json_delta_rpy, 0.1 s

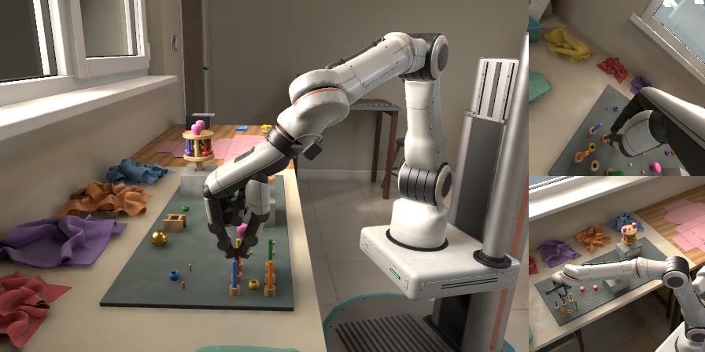R 639 300 75, 0 0 -100, 96 -27 0, 0, tips 21 53 177, 23 77 178, 9 62 95, -14 58 84, -30 57 76. Base. Camera 745 937 410, -23 -93 -30, -97 23 1

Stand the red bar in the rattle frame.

{"arm": {"position": {"x": 0.1, "y": 0.1, "z": 5.9}, "middle": {"middle_x": 0.0, "middle_y": 0.0, "middle_z": -1.3}, "little": {"little_x": -0.3, "little_y": 0.5, "little_z": -1.0}}}
